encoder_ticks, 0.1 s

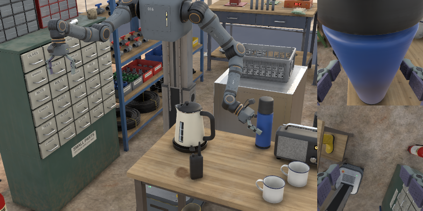R joints 69 3 46 8 -105 165, 705 -223 1273, 18 10 -98, 27 -96 -5, 106. L joints -24 41 79 -32 -64 115, 294 675 963, 13 90 -41, 99 -14 0, 106. Torso joints 941. Camera 2048 1052 1941, -79 -44 -43, -47 88 -4
2837,2085,2570,2139,854,3921,106,1779,2509,2949,1684,1314,3359,106,941

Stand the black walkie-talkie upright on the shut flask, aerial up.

2837,2085,2571,2139,854,3921,106,1779,2510,2949,1685,1314,3359,106,941
